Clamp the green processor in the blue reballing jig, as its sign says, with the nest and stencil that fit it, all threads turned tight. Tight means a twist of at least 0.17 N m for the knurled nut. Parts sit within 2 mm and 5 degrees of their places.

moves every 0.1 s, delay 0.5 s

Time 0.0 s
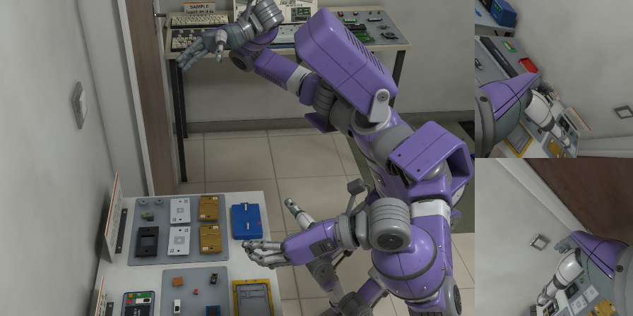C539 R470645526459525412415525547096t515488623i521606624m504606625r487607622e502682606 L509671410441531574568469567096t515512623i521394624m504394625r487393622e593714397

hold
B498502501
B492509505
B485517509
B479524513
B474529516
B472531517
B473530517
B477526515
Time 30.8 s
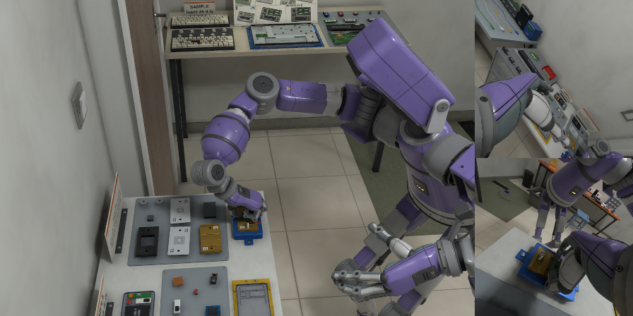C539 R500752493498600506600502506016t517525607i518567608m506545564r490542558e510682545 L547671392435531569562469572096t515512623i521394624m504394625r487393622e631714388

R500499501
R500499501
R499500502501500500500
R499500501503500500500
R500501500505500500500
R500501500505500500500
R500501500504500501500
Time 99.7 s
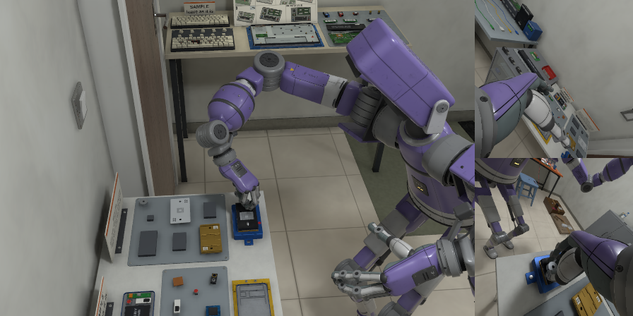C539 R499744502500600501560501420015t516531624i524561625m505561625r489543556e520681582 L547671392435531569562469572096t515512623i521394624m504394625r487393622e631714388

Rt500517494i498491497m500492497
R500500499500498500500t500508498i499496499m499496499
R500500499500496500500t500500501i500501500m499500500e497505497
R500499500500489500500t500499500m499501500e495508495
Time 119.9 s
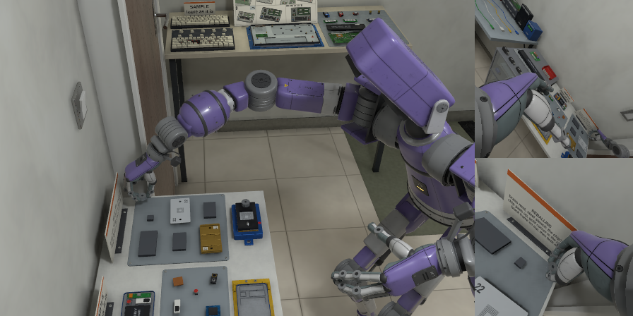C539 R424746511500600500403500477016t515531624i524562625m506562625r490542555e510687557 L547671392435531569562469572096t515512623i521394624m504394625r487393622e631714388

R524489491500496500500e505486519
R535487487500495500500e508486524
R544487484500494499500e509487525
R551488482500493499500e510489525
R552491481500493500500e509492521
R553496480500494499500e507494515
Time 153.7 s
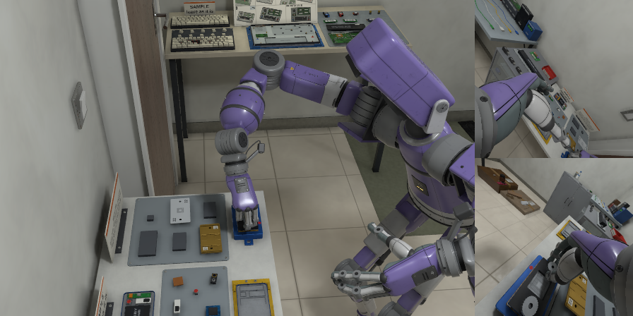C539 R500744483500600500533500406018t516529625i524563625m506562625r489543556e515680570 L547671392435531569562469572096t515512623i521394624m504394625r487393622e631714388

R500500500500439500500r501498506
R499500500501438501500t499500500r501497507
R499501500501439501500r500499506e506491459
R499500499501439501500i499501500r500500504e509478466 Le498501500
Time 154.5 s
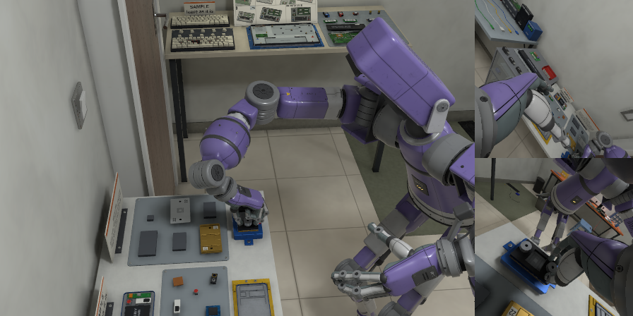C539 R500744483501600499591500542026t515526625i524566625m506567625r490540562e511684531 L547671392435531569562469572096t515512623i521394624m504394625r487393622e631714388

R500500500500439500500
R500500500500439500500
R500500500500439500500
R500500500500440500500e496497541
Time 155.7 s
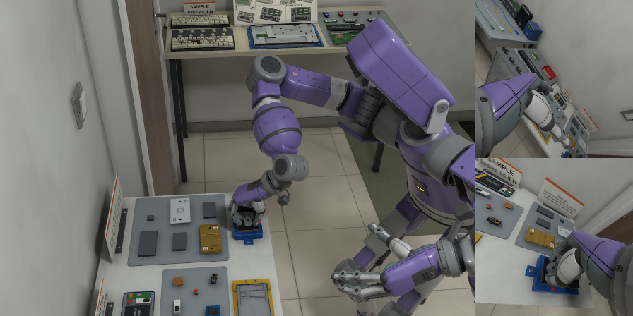C539 R500744483500600500400500502027t515526625i523567625m506567625r490541566e513672556 L547671392435531569562469572096t515512623i521394624m504394625r487393622e631714388

R500500500
hold
hold
R500500500500501500500t500506500i500495500m500495500
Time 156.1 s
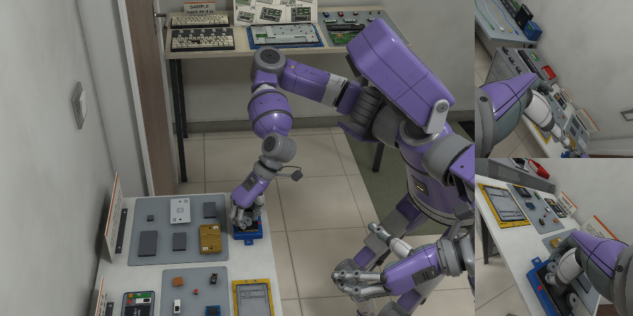C539 R500744483499600500420500440027t515526625i523567625m506567625r490541566e516676571 L547671393435531569562469572096t515512623i521394624m504394625r487393622e631714388

R500500500500502500500
R500500500500503500500t500506500i500495500m500495500
R499500500500506500500t500500499i500495500m500498500
R499501500500513500500t501506498i500498499m500498499
R500501500500523500500t502515496i499495498m500495498r500500498
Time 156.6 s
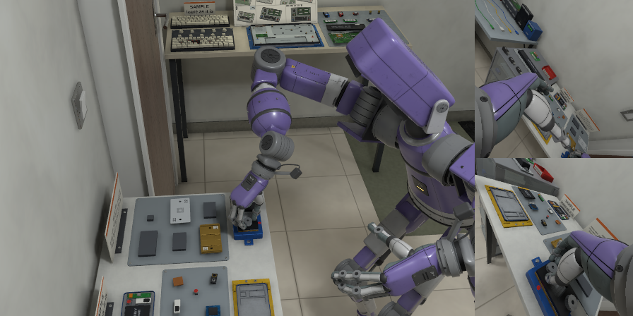C539 R500744483500600500420500440026t515526625i523567625m506567625r490541566e516676571 L547671392435531569562469572096t515512623i521394624m504394625r487393622e631714388

R500501500500539500500t503523493i499492497m500492496r500500497
R499500499501553500500t503524492i498491497m500491496e490491446
R498500499501560500500i498490497r500500497
R498500500501561500500r500500497
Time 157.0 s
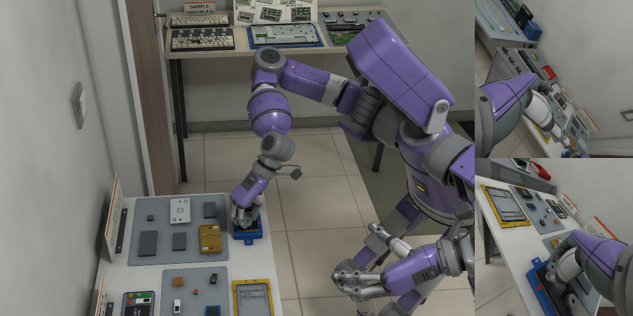C539 R500744483500600500416500446020t514528625i524562626m506563626r490541566e515676569 L547671392435531569562469572096t515512623i521394624m504394625r487393622e631714388

R499500500500562501500t505523492e500499448
R499500500501562501500i499492497r500500497
R499499500501562500500
R499500500500562500500e501513473
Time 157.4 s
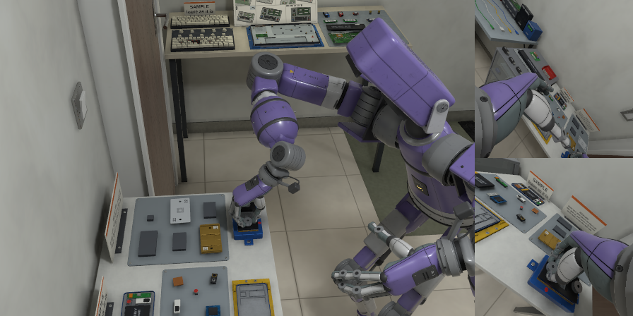C539 R500744483501600500400501504016t513531624i524561625m506562625r490541563e512674550 L547671392435531569562469572096t515512623i521394624m504394625r487393622e631714388

R499500501500562500500t506522492i498491497r500501498
R499500501500562500500
R499500500500561500500
R499500501500561500500t506522493m499490496r500501499e498508503
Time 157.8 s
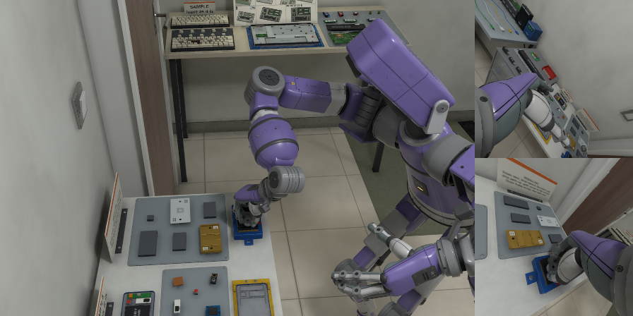C539 R500744483500600500441500581016t513531624i524561625m507562625r490541559e512676532 L547671392435531569562469572096t515512623i521394624m504394625r487393622e631714388

R499500501500561500500
R499499501499563500500
R499500501499561500500
R500500500499561500500
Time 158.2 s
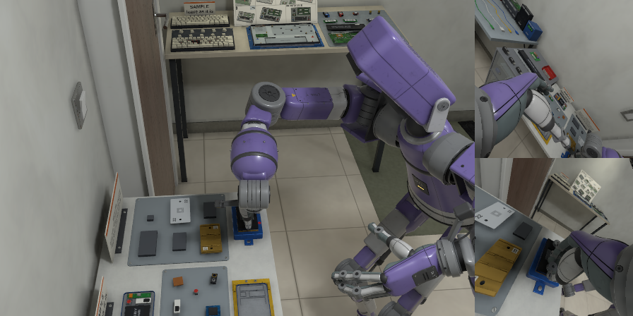C539 R500744483500600500527500596016t514532624i524562625m507562625r490542557e512682526 L547671392435531569562469572096t515512623i521394624m504394625r487393622e631714388

R500500500499562499500
R500500501499563499500e502495557
R500500501499561500500
R500500500499563500500
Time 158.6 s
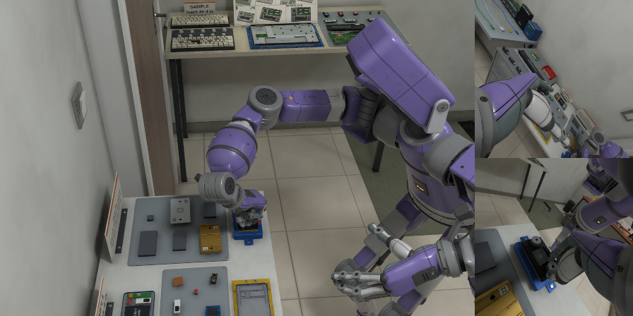C539 R500744483499600500592501540016t515532624i524562625m506562625r490542556e510685535 L547671392435531569562469572096t515512623i521394624m504394625r487393622e631714388

R500500500498558500500
R500500500498554500500
R501499499498539500500
R501499499498518500500
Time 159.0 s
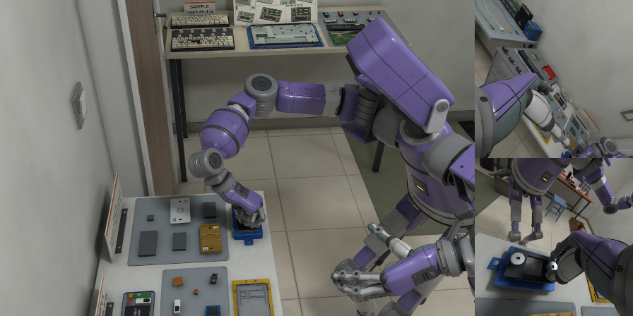C539 R500744483500600501589501453015t515531625i524562625m506561625r490542556e511683557 L547671392435531569562469572096t515512623i521394624m504394625r487393622e631714388

hold
hold
R500500499500498500500t503520493m500493497r500501499
R500500499500495500500t501509498i499496499m500497499
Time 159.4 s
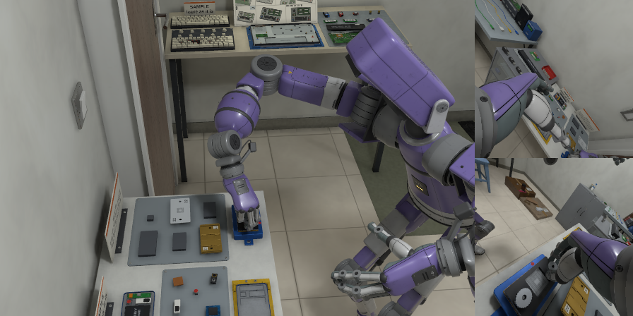C539 R500744483500600501528501404015t515531625i524562625m506561625r490542556e516680573 L547671392435531569562469572096t515512623i521394624m504394625r487393622e631714388

R500500499500487500500t500499500i500501500m500501500r500499500
R500500499499476500500t500499500r500499501
R500500500500461500500t500499500i500502500m500502500e490508475
R500500500500449500500t500499500i500502500m500502500
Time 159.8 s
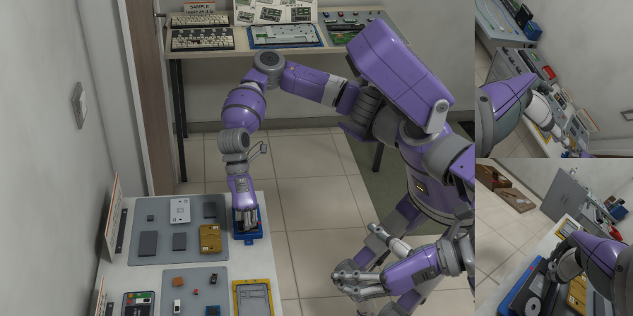C539 R500744483500600500520500402016t515531625i524562625m506561625r490543556e516679574 L547671392435531569562469572096t515512623i521394624m504394625r487393622e631714388

R500500499500442500500t500497500i500504500m500504500
R499500499500441500500i500502500e491503445
R499500500500440500500m500501500
R500500500500440500500m500501500r500499504
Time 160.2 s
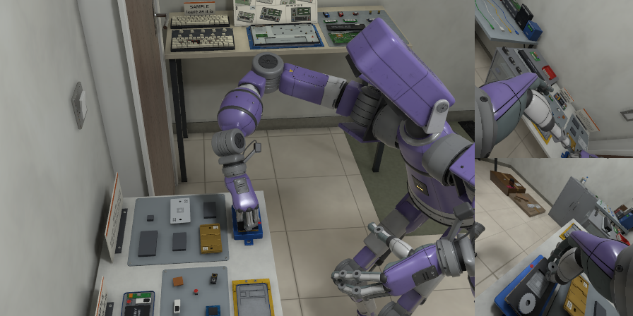C539 R500744483500600500544500410020t516528625i524563625m506563625r490542556e513682568 L547671392435531569562469572096t515512623i521394624m504394625r487393622e631714388

R500500500500441501500r500499505
R499500500501441501500r500498506e505494458
R499500500501442501500t500500499i500501500r500499505e508481464 Le501500500
R499500500501442501500e510474473
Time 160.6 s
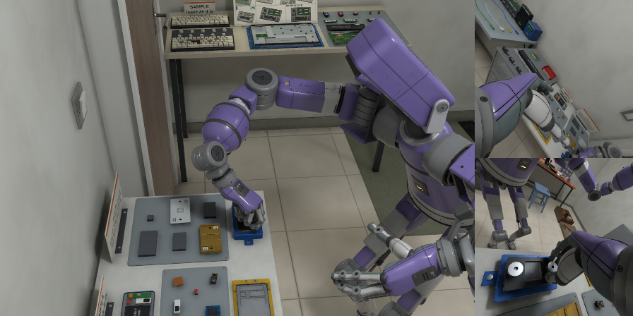C539 R500744483500600500596500473026t515526625i524567625m506567625r490542557e509684546 L547671392435531569562469573096t515512623i521394624m504394625r487393622e631714388

R499500501500442501500r500500502
R499500500500441501500
R499500500500441501500r500500501
R500499500500442500500e502483511
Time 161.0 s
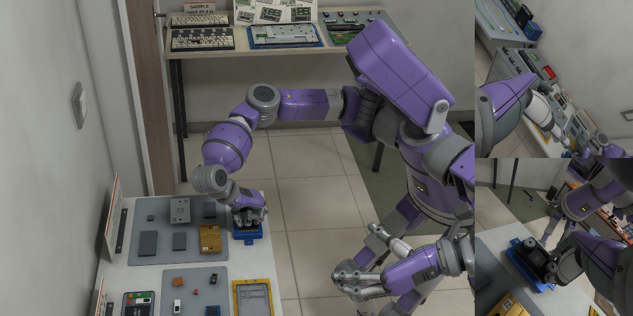C539 R500744483501600499583500556026t516526625i524567625m506567625r490540562e511682528 L547671392435531569562469572096t515512623i521394624m504394625r487393622e631714388

R500499500500441500500
R500500500500441500500
R500500500500441500500
R501500500500446500500
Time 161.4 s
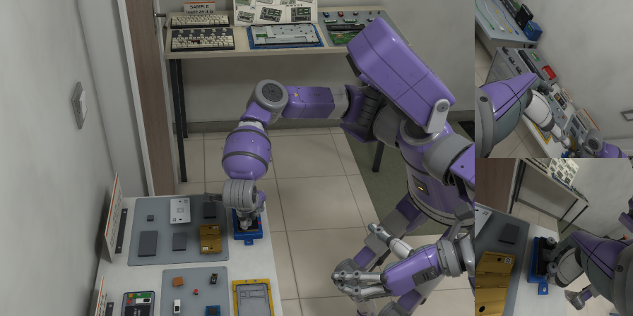C539 R500744483500600500513500599027t516526624i524568625m506567625r490540565e513675526 L547671392435531569562469572096t515512623i521394624m504394625r487393622e631714388

R501500500500466500500
hold
hold
hold
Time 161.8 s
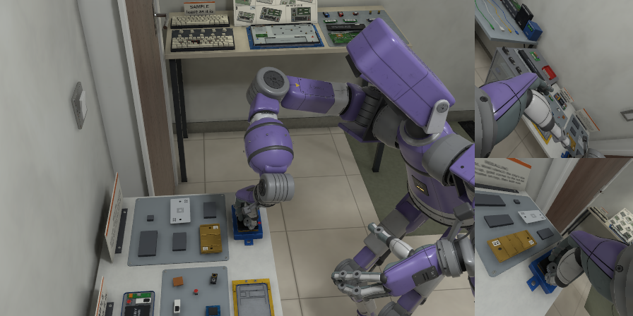C539 R500744483500600500432500573027t516526624i524568625m506567625r490540566e513669536 L547671392435531569562469572096t515512623i521394624m504394625r487393622e631714388

Rt499502500i500497500m500498500
R500500500500501500500t499504500i500495500m500496500
R500500500500503500500i500495500m500496500
R500500500500507500500t500503500i500495500m500496500
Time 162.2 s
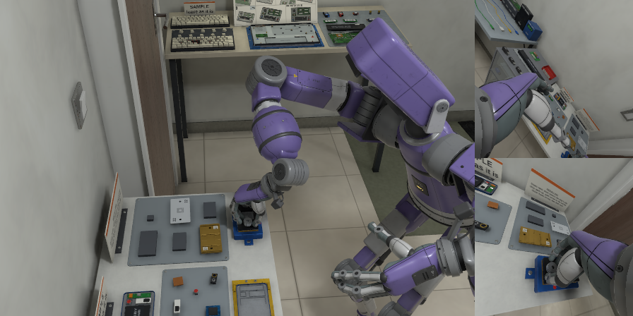C539 R500744483500600500408500540027t516526624i524568625m506567625r490540566e513668542 L547671392435531569562469572096t515512623i521394624m504394625r487393622e631714388

R500500500500514500500t500498500i500495500m500496500
R500500500501522500500i500497500m500495500
R500500500500537500500t501505499m500499499
R500500500500551500500t502514497i499495498m500496498r500500498
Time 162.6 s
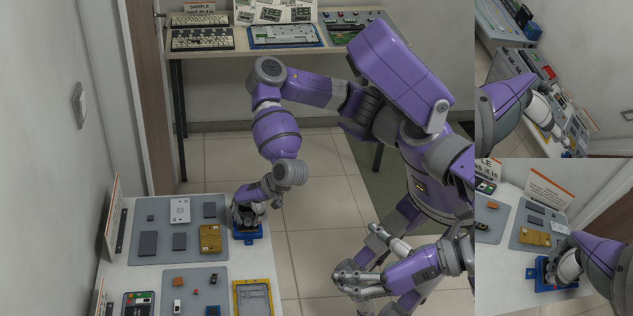C539 R500744483500600500409500542021t515528624i524563625m506564625r490540566e513668541 L547671392435531569562469572096t515512623i521394624m504394625r487393622e631714388

R501501500500558500500t502521494i498491496m500492495r500500497e504504469
R500500500501558500500t503521494i498490496m500490496
R500499500500558500500i498489496m500490496r500500497e501509483
R500500500500557500500r500500497
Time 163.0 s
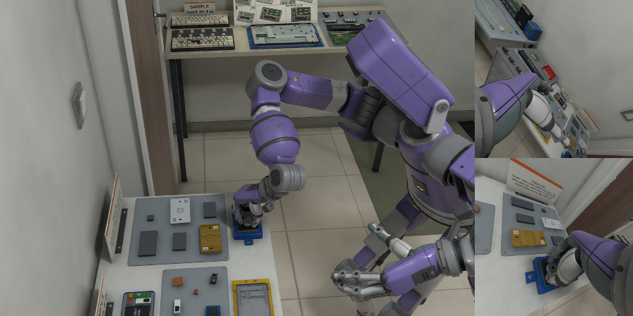C539 R500744483500600500428500570019t514527624i524560626m506562626r490540566e513670535 L547671392435531569562469572096t515512623i521394624m504394625r487393622e631714388

R500500500500558500500
R500500500500559500500m499489495r500501497
R500500500500559500500e495508516
R500500500500558500500
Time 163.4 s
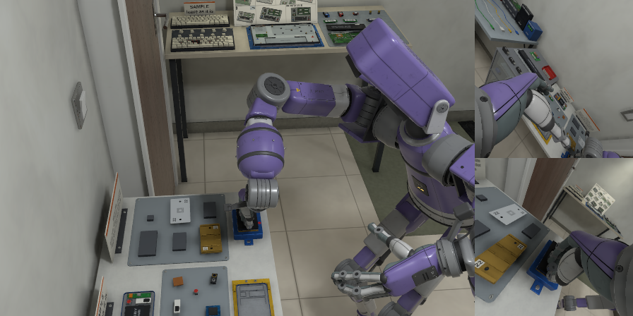C539 R500744483500600500506500600016t514531624i524560625m506562625r490540562e514674525 L547671392435531569562469572096t515512623i521394624m504394625r487393622e631714388

R500500499500559501500t504519494r500501498
R500500499500559501500
R500500500499559500500
R500500500499559500500i497488496m500490496r500501499
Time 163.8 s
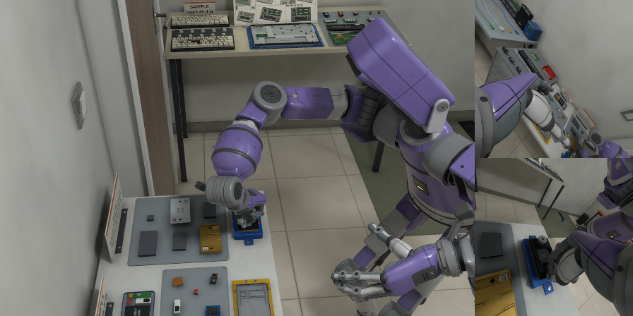C539 R500744483500600500579500562015t514531624i524560625m506562625r490541559e512679528 L547671392435531569562469572096t515512623i521394624m504394625r487393622e631714388

R500500500500558500500
R499500500500558500500
R499500500499556501500e513496548
R500500500499552501500
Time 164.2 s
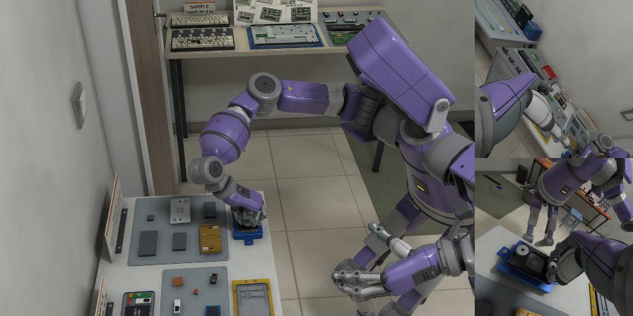C539 R500744483500600501598500479015t515531624i524561625m506561625r490542557e510679545 L547671392435531569562469572096t515512623i521394624m504394625r487393622e631714388

R500499499499536501500
R500499499499515501500
R499500499499503501500
Rt507520493i498490496
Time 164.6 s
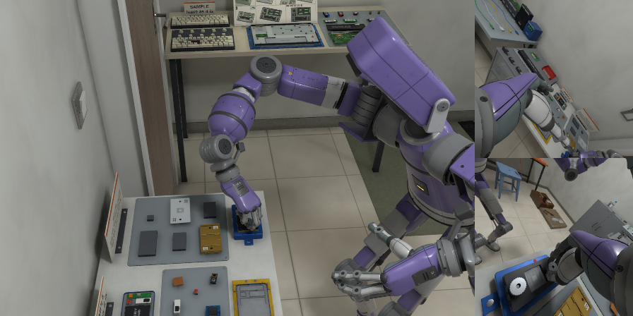C539 R500744483500600501550501413016t514531624i524561625m507562625r490543556e514677566 L547671392435531569562469572096t515512623i521394624m504394625r487393622e631714388

Rt506517495i499491497m499491497
R499500500500498501500t502507498i499496499m499496499
R499500500500496501500t499500500i500501500m500501500e498508500
R499500500500488501500t500499500i499501500e496513498
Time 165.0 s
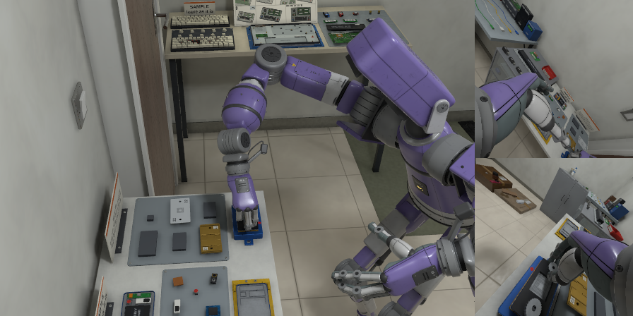C539 R500744483501600500519500402015t512530624i524559625m507562625r490543556e517674572 L547671392435531569562469572096t515512623i521394624m504394625r487393622e631714388

R499500500501478501500t500499500i499502500m501502500
R499501500501465501500t500498500i499502500m500502500
R499501500500453501500t500496500i500503500m500504500
R500501500500447500500t500497500
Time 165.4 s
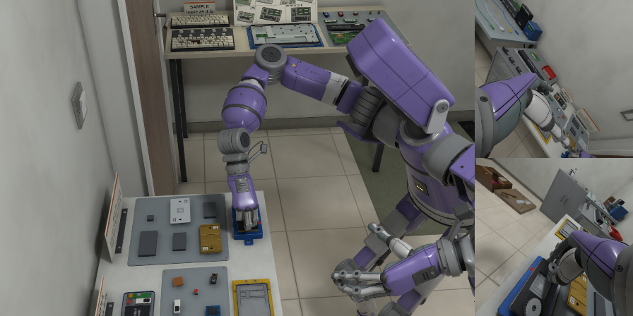C539 R500744483501600499521499402017t512529624i524560626m506562626r490543556e516676572 L547671392435531569562469572096t515512623i521394624m504394625r487393622e631714388

R500500500500446500500t500499500i500501499
R500500500500447500500
R501500500501448500500t501501500i500502500r500499503e497499450
R501500500501465500500
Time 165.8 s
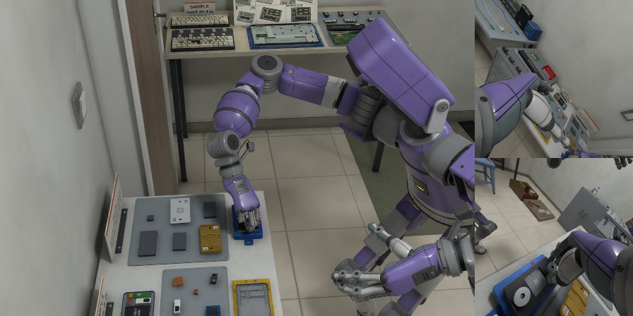C539 R500744483500600500563500422024t512527624i523565626m507565625r490543556e512681564 L547671392435531569562469572096t515512623i521394624m504394625r487393622e631714388

R500500500501484501500t502500500r500498506
Rt502500500r500499505
Rr500499505
Rt501502500i500498500m499498500r500499504
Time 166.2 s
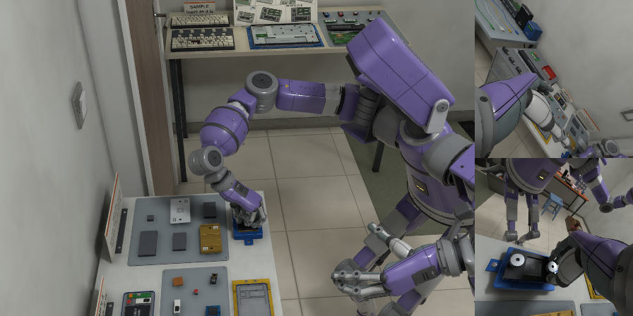C539 R500744483501600499599499488026t512526624i524566625m507567625r490543557e509684544 L547671392435531569562469572096t515512623i521394624m504394625r487393622e631714388

Rt501505500i500494500m499494500
R500500500500501500500
R500500500500503500500t500504500i500494500m500494500
R500500500500506500500i500498499m500498499
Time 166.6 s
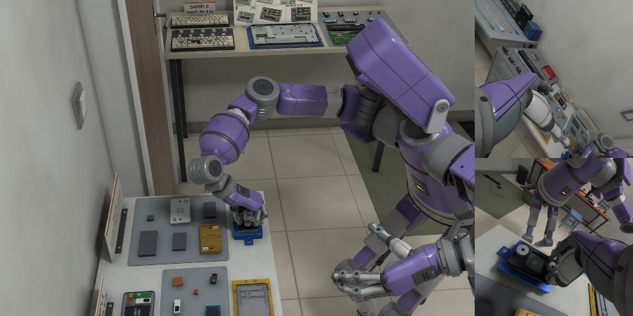C539 R500744483500600500600500502027t514526624i524567626m507567626r490541563e510683541 L547671392435531569562469572096t515512623i521394624m504394625r487393622e631714388

R499500500500512500500t501511497i499494498m500495497r500501498
R499500500500519500500t502519494i498491497m500492496r500500497
R500500500500532500500t503521493i498489497m500490496r500500497e501496529
R500500500500545500500t504521493i498488496m499489496r500500497
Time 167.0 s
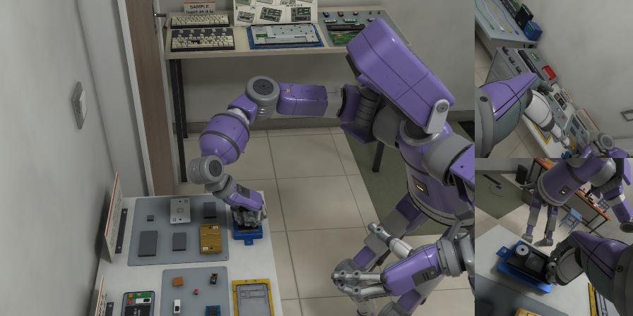C539 R500744483500600500600500500019t515529625i524563626m506563626r490540566e510683541 L547671392435531569562469572096t515512623i521394624m504394625r487393622e631714388

R500500500500552500500r500500497
R500500499499554500500t507520493m499488495r500500497e511490547
R499500499499554500500t509520493r500500497
R499499499499552500500
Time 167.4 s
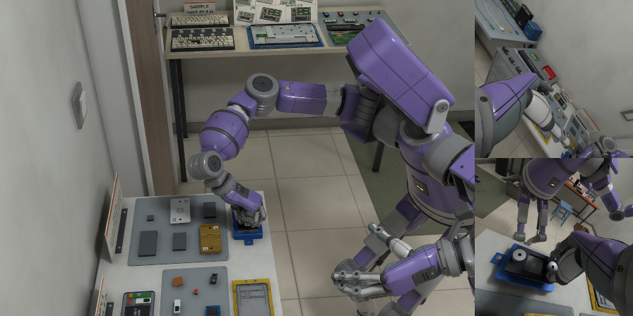C539 R500744483500600501596500472016t513531624i524561626m507562625r490540563e510682548 L547671392435531569562469572096t515512623i521394624m504394625r487393622e631714388

R500499499499537500500t513520493r500501497
R501499500499516500500
Rt516519494i497488496m500493497
Rt517519493r500501499
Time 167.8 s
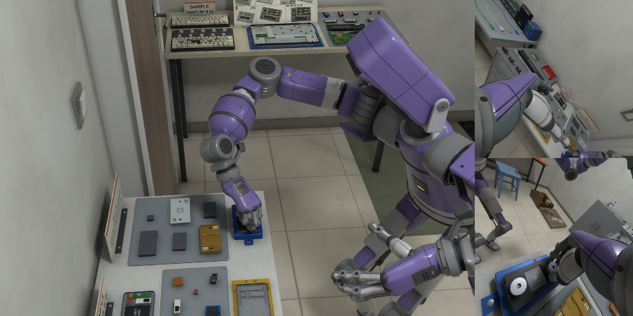C539 R500744483500600501551501414014t508532623i525560625m506561625r490540559e514678567 L547671392435531569562469572096t515512623i521394624m504394625r487393622e631714388

Rt514517495i497489496m500495498
R503499501t506507498i498495498m500498499
Rt499500500i500500499m499500500r500499501
Rt500499500i500501500m500501500e500504502
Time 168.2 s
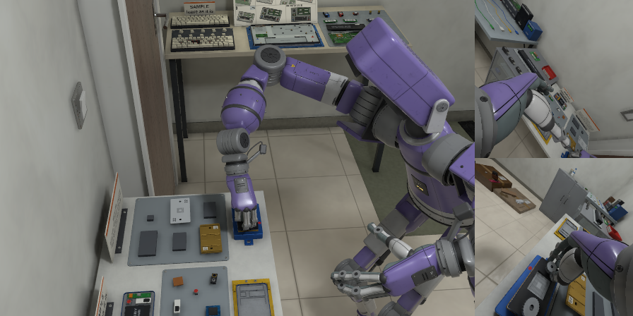C539 R499744483500600499519499402011t508533623i525561625m506558624r490541557e516675573 L547671392435531569562469572096t515512623i521394624m504394625r487393622e631714388

R502498501t501499500i500502500m500501500
R501495500501496500500t502498500i500502500m500502499e498507499
R501491500501490500500t502496500i500505500m500504499e497510498
R500490500501479500500t505490501i500509500m500512500r500499504
R499490501501467500500t506490501i499510500m501513501r500499506
